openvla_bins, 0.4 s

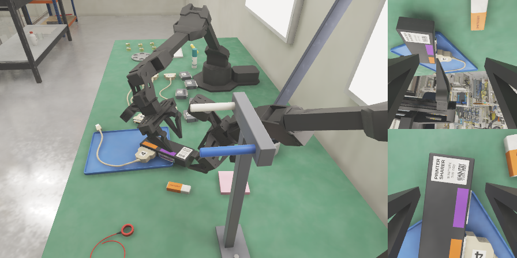R -58 36 746, 41 82 40, -35 55 -76, 66. L 3 65 647, -60 39 70, -43 58 -70, 66. Camera 552, 2 -80 -60

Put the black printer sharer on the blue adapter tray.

139 132 127 134 166 131 254 128 128 128 128 128 128 254
